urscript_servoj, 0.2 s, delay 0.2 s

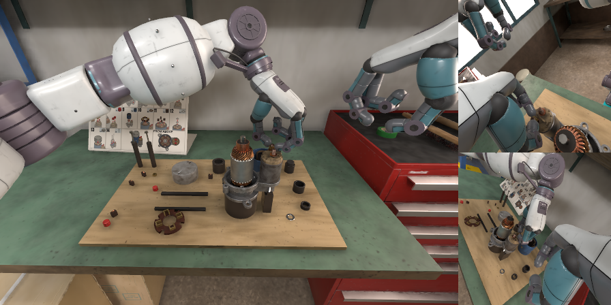R joints 4 110 58 127 106 -65 23, 571 -240 296, 0 0 -100, 84 54 0, 7, tips 24 39 134, 26 78 136, 9 54 93. L joints 128 22 -76 88 119 -85 -48, 676 -94 196, 0 7 -100, 46 88 6, 0, tips 23 -43 133, 27 -72 136, 9 -54 83. Torso joints 323. Base. Camera 257 1 435, 86 2 -52, 2 -100 0
servoj([0.0738, 1.9217, 1.0209, 2.2114, 1.8544, -1.1393, 0.4097]) # right
rq_move(241) # right
set_thumb([0.024, 0.039, 0.134]) # right
set_index([0.026, 0.078, 0.136]) # right
set_middle([0.009, 0.054, 0.093]) # right
servoj([2.2321, 0.3858, -1.3297, 1.5333, 2.0844, -1.4776, -0.8372]) # left
rq_move(255) # left
set_thumb([0.023, -0.043, 0.133]) # left
set_index([0.027, -0.072, 0.136]) # left
set_middle([0.009, -0.054, 0.083]) # left
set_torso([0.323])
set_base([0.000, 0.000, 0.0000])

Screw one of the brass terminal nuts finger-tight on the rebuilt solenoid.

servoj([0.0721, 1.9203, 1.0191, 2.2125, 1.8525, -1.1382, 0.4093]) # right
servoj([2.3426, 0.5212, -1.4590, 1.7844, 1.7871, -1.1536, -0.0768]) # left
rq_move(247) # left
set_thumb([0.024, -0.041, 0.133]) # left
set_index([0.026, -0.076, 0.136]) # left
set_torso([0.324])
set_base([0.000, 0.000, 0.0002])
